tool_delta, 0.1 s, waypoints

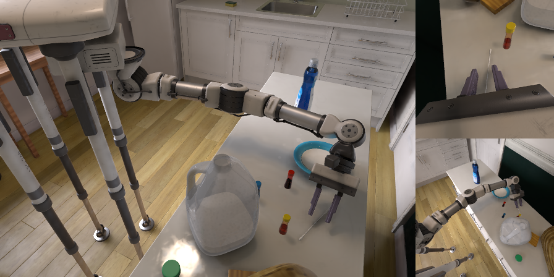R 282 586 401, -37 71 -60, -85 1 53, 32. Camera 623, -1 63 77, 100 1 0

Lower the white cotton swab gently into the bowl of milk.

R492501509502501498493
